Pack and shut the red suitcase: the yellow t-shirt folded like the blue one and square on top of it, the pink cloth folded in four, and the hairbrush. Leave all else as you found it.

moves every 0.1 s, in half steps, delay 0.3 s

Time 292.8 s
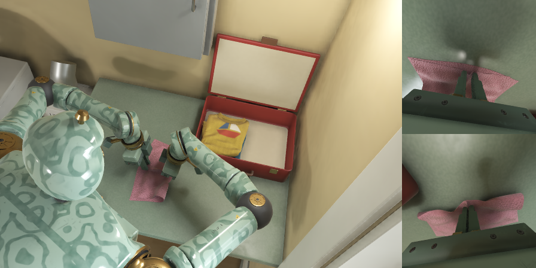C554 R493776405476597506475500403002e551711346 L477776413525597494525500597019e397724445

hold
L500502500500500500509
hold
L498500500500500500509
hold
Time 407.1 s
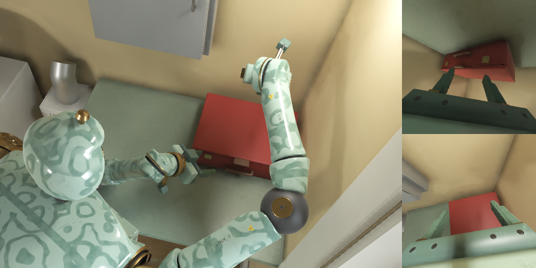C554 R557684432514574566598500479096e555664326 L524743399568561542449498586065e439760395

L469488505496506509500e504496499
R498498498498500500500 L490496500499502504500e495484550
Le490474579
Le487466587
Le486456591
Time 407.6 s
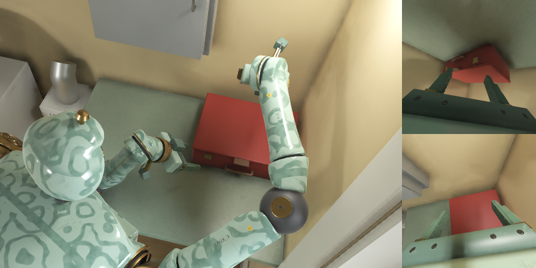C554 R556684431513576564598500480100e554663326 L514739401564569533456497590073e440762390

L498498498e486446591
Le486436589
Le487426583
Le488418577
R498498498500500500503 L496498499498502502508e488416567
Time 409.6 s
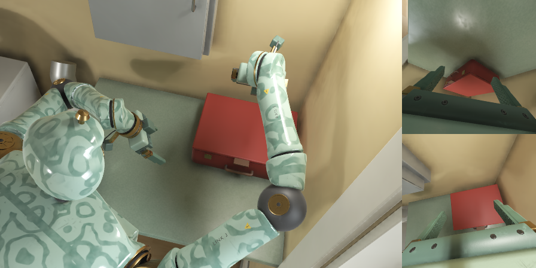C554 R552684428511580559598500482110e553661326 L488735407551585514474499597108e414723443

hold
hold
hold
hold
hold
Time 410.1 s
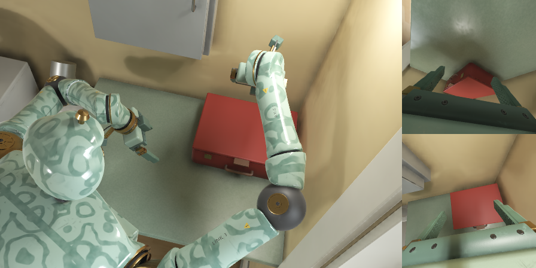C554 R552684428511581558598500482110e552660326 L484735408549587511477500597108e410722444

hold
hold
hold
hold
hold
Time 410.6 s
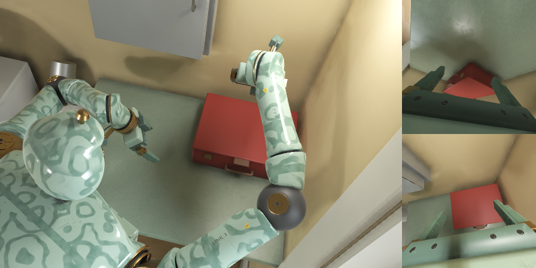C554 R552684428511581558598500482110e552660326 L484735408549587512477500597108e410722444

done
